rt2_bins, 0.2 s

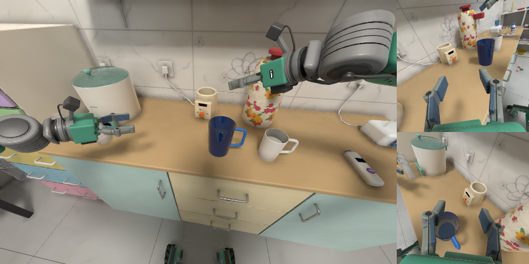R 521 -104 288, 66 57 -50, 64 -77 -2, 69. L 450 245 179, 56 -79 -25, -81 -58 1, 65. Camera 125 5 440, 74 3 -67, 5 -100 0

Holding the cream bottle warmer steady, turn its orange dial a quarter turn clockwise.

0 159 131 119 123 130 117 122 148 113 120 115 151 139 136
